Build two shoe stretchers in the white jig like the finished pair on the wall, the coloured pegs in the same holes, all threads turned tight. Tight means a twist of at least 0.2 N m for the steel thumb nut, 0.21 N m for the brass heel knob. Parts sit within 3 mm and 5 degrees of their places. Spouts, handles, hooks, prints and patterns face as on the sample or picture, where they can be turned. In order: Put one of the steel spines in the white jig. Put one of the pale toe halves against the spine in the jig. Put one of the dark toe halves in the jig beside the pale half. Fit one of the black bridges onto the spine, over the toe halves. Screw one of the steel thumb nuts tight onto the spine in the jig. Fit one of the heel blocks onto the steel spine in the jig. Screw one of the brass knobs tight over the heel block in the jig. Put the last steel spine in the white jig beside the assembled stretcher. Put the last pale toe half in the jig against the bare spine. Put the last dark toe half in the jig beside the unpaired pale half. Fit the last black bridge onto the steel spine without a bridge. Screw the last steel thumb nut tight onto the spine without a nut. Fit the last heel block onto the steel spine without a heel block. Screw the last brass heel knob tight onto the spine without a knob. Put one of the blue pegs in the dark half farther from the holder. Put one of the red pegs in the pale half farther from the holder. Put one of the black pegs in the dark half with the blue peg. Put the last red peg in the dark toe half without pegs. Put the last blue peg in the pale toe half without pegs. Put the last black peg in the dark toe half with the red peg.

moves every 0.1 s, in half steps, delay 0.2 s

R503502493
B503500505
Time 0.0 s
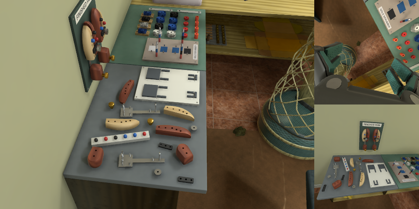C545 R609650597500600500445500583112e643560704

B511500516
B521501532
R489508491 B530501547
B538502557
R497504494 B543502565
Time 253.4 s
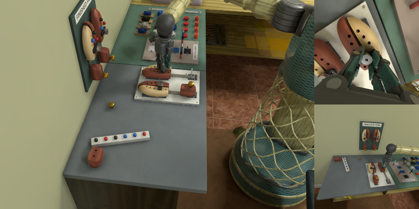C545 R515715536500600500578500563022e571654643

R500500498500524500500
hold
hold
R502502498500518500500
R502502498500532500500
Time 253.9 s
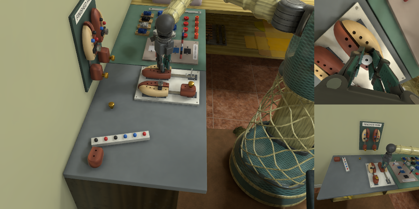C545 R515715536500600500586500551022e571654643

R502500498500524500500
R502500498500510500500
hold
hold
R502500498500504500512
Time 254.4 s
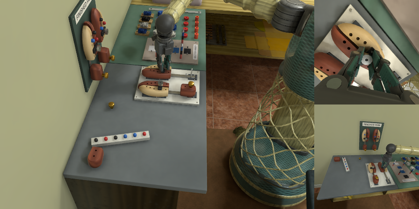C545 R515715536500600500593500538022e571654643

hold
hold
hold
hold
R500502500
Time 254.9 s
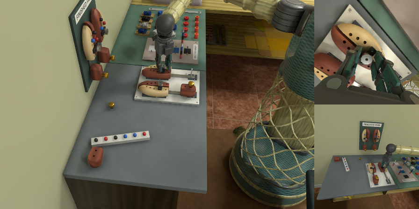C545 R515715536500600500593500536034e571654642

hold
hold
hold
R502494498
R502488498
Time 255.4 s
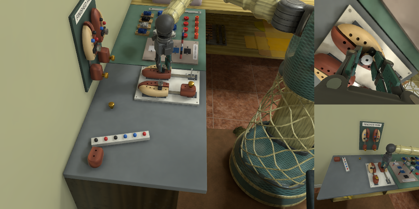C545 R515715536500600500593500536034e571654642

R504482499
R504478501
R502476498
R499478496
R494478487
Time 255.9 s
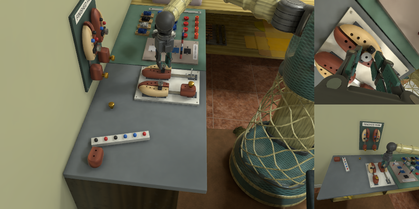C545 R515711537500600500593500536034e572655643

R490478478500502500537
R485478464500504500500
R479480453502506500500
R471488439502506500500
R464494426500508500500
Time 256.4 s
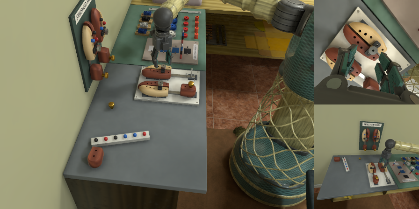C545 R511704529500600500594500534071e565653636

R459498410500510500500
R453500399500512502500
R448502392500512502500
R443500385500512502500
R442500381500514502500e438490390
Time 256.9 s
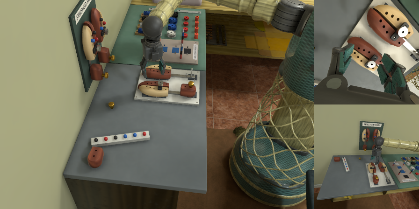C545 R499704505501600501597499524071e547649614

R444500381500514502500e446494390
R443502383500514502500e453492387
R441498383499514504500e458492382
R442500383499512504500e465494379
R442500383498512502500e471494376
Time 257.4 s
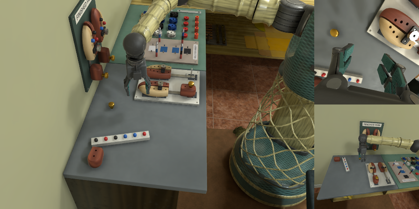C545 R482704472501600501599499512071e532645581

R442502383498514502500e478500373
R442506383499514504500e485506369
R441512384499514504500e491506360
R443518387499512504500e501508360
R449520396499512504500e509512363
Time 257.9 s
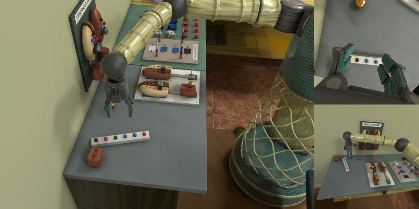C545 R466705440502600501600498499071e526645544

R453520407499510504500e516514367
R460518423499510504500e522514380
R466518434499508504500e526516387
R472520448499506504500
R477518459500504502500
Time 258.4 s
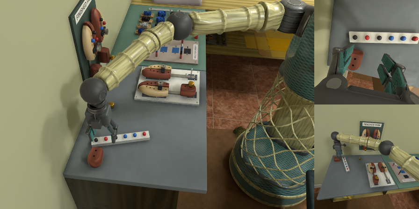C545 R455710417501600501599499490071e530647514

R487512475500504502500
R494506487
R496500497
hold
hold
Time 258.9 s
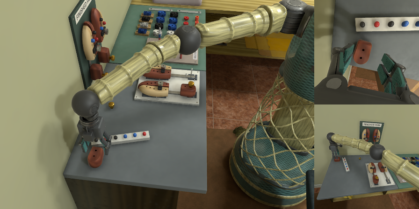C545 R450713408501600500599499487071e537651492

hold
hold
hold
R504496503
hold
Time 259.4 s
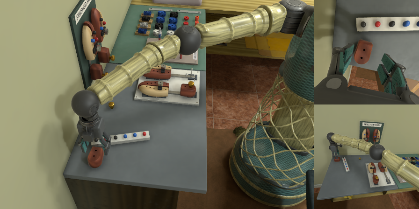C545 R450713408500600500599500487071e537651493

R504498503
hold
hold
hold
B503500500
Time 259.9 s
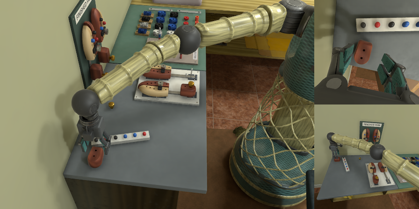C545 R450713409501600500599500487071e536650493

B511500500
B517500499
R501506496500500500500 B514500499
hold
hold
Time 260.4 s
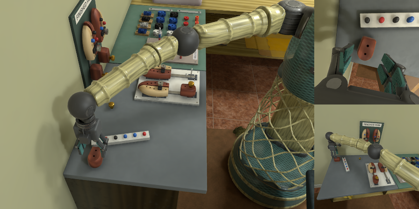C545 R446714403501600501599499487071e533651489

R510484512
hold
hold
hold
hold
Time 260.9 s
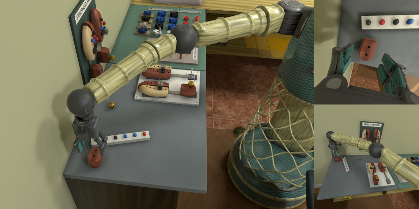C545 R447712405500600500599500487071e532650490

hold
hold
hold
R505510497
R506514501
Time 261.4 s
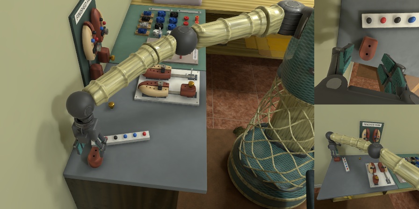C545 R446712405500600500599500487071e532650490

R507518507
R504526509
R503540505
R502546500
R504542499
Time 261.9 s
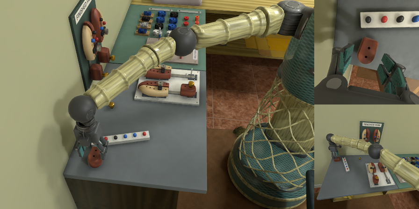C545 R447719406500600500599500487071e532653491

R504530499
R506520501
R504512501
R502508502
hold
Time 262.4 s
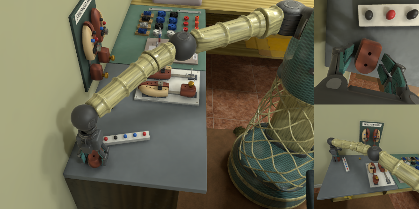C545 R447727405500600500599500487071e532657490

hold
hold
R504496501500500502460
R502498498500500502460
R502500500500500500460
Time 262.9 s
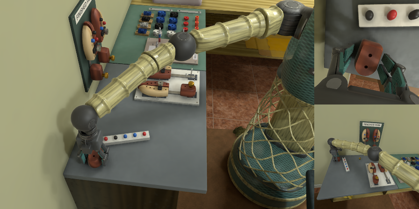C545 R447728406500600500599500487071e532657491

R504500501500500500460
R504500501500500500490
R504500501500500500490
R504500501500500500490
hold
hold
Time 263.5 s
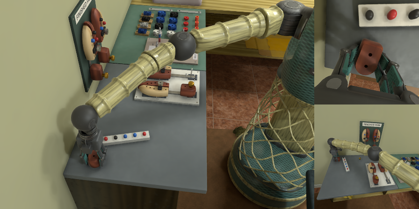C545 R447728406500600500599500487052e532657491

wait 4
R502502498
hold
hold
hold
R504498501
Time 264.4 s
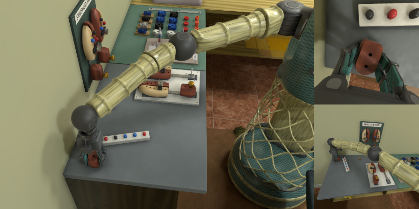C545 R447728405500600500599500487052e532657491

R504490501
R505476505
R509462508500498500500e494486521
R519450518500494500500e482482541
R527446530500490500500
R535444541500486500500
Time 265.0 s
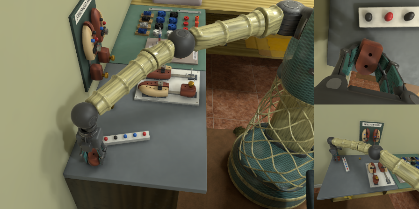C545 R448722406500600500599500488052e530653497

R543444551500482498500
R553444563500478498500e479472608
R563448574500474498500e482480621
R573456586501470496500e489484628
R580466593501466496500e495488629
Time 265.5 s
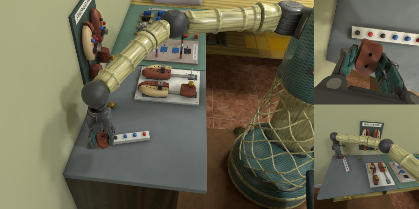C545 R457709418499600500600501502052e524646519

R584482600501464496500e502494633
R586492603501462496500e510502635
R588496603500462498500e516504627
R588500603500462498500e522508625
R589500605503462496500e529510622
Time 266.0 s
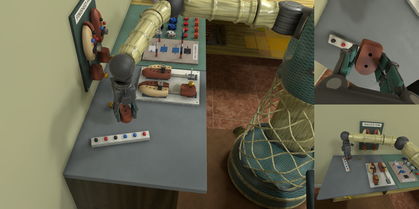C545 R480701446499600499593501537052e525643562

R589500605503462496500e534510617
R588500603502462498500e540516618
R588500603500462498500
R587500605501462496500
R587500605503462496500
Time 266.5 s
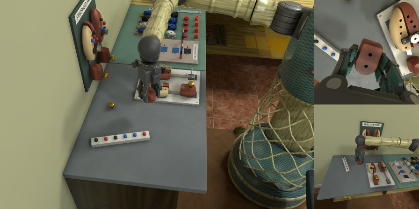C545 R503701474499600499574501567052e534646594

R588500603502462498500
R588502603500462498500
R588506603500462498500
R586508601502464498500
R580508593502466498500
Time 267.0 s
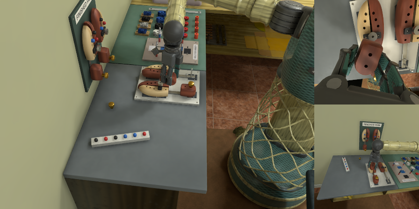C545 R526701502499600499547501588052e552651623

R569508583502470498500
R559510571500474498500e582518571
R552510559500478498500e574510559
R542510547502482498500e562510549
R531508537502486498500
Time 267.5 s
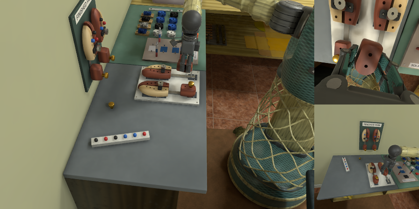C545 R544703525499600499520501598052e573656643

R522506523500490498500
R514506513
R507502505500498500500
hold
hold
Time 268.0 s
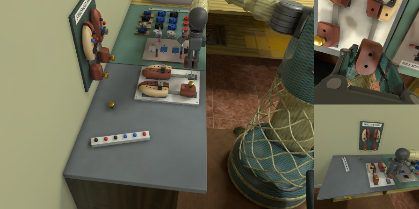C545 R551705533500600499511501599052e581658648

hold
hold
hold
R500502498
R498502498
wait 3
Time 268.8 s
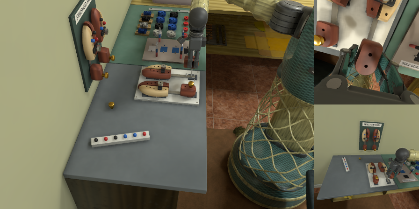C545 R550705533500600499510501599052e581658648

R502502498
R500504498502500500500
R500508500
R500510500
R502510500500498500500
R502510498
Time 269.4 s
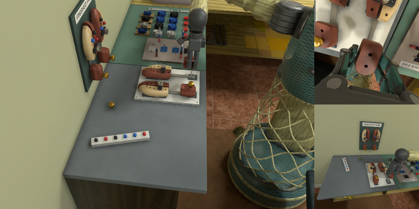C545 R550707533500600500510500599052e581658648

R502512498
R502512498
R502512498
R502510498
R502508498
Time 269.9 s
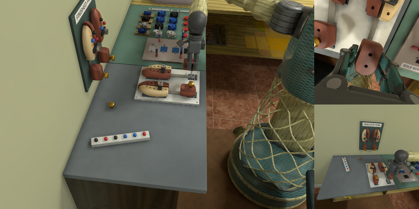C545 R550709533500600500509500600052e581658648

R502506498
hold
R502502500
hold
hold
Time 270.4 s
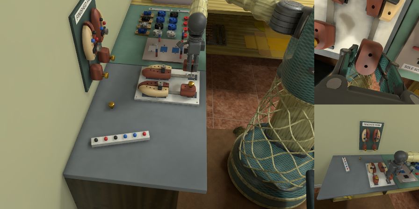C545 R550711533500600500509500600052e581658648

R502504498
R502508498
R500516498
R502524498
R500540498
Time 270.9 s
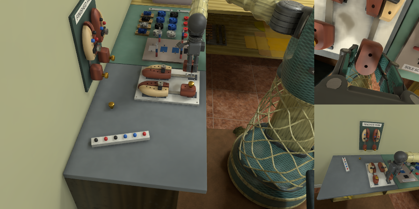C545 R550712533500600500509500600052e581657648

R500544498
R502534500
R504526501
R504518499
R503512496
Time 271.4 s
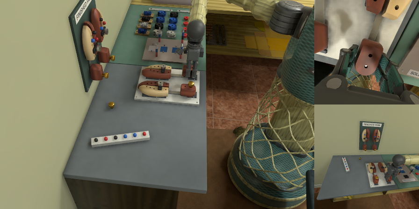C545 R550721533501600500509500600052e581657648

hold
R502502498500500500512
hold
hold
hold
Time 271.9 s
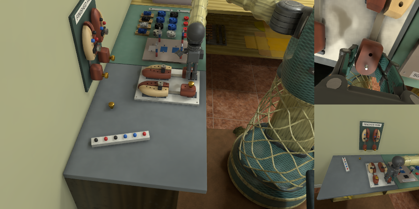C545 R550723533501600500509500600060e580657648

hold
hold
R500496500
R500488500
R502478498
R502470498
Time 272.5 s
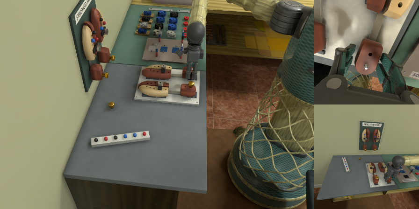C545 R550721533501600500509500600064e581657648

R502466498
R500464498
R495462495
R489462492500502500479
R478464486500504502500
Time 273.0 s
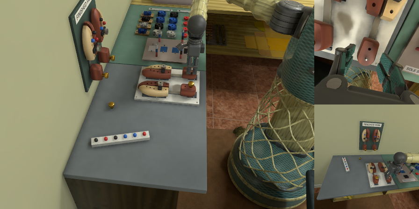C545 R550712532500600500509500600064e580658648

R465468481502504502500
R450476472502504502500
R440486464500506502500
R427494457500508502500
R416498453502510502500
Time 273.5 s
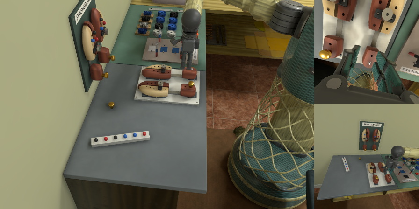C545 R538704526499600500514500599043e571656641

R403500444502512502500
R392502438499512504500
R386502437499512506500
R386502437499514506500
R384506436499514506500
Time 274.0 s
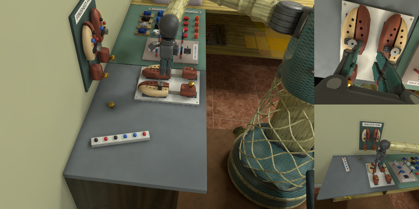C545 R511704511498600501524500597043e553652624

R384514436499512506500
R386520437501512506500e446494420
R392524440501514506500
R399528443499512506500
R408526449499510506500
